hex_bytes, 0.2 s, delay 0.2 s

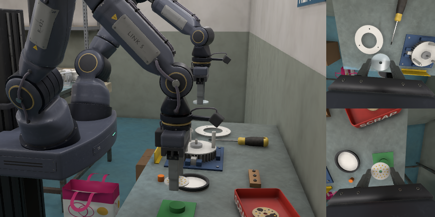R 29 341 724, 0 100 0, -20 0 -98, 55. L 135 273 1239, 0 100 0, -19 0 -98, 55. Base. Camera 415, 0 24 97, 100 0 0

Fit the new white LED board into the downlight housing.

8185F277D80080080086D8008008008008008008E0800800800
